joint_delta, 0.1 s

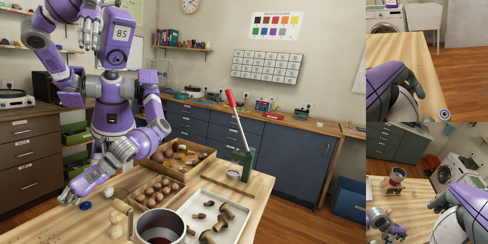R joints 161 17 -77 74 -88 107 -122, 478 -21 502, 0 0 -100, 100 0 0, 96, tips 15 -12 123, 21 106 124, 4 106 125, -13 107 122. L joints 89 9 -52 55 80 -61 1, 618 -75 39, -32 -42 -85, -80 60 0, 20, tips 17 -23 107, 17 -71 107, 6 -43 74, -10 -40 66. Torso joints 410. Camera 1261 91 494, -93 25 -28, 23 97 10

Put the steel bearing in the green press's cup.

L494497497506494507507501t500500500i500500500m500500501r500500500
